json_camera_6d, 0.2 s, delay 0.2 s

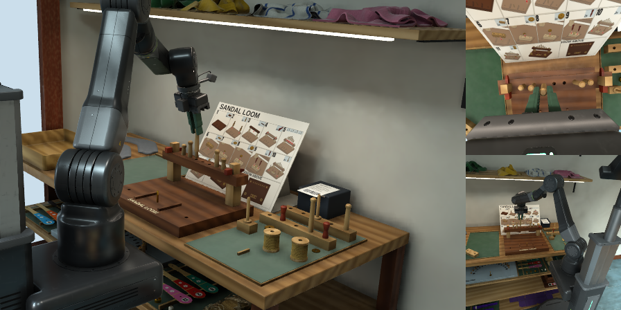R -112 -78 1783, 14 89 43, 68 23 -70, 14. Base. Camera 626, 5 -96 -26
{"arm": {"position": [-0.112, -0.078, 1.783], "rotation": [0.720, -0.387, 0.577, 0.680, 0.226, -0.697], "gripper": 0.014}, "base": [0.000, 0.000, 0.000]}

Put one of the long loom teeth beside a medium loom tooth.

{"arm": {"position": [-0.113, -0.069, 1.786], "rotation": [0.719, -0.388, 0.576, 0.680, 0.227, -0.697], "gripper": 0.000}, "base": [0.000, 0.000, 0.000]}
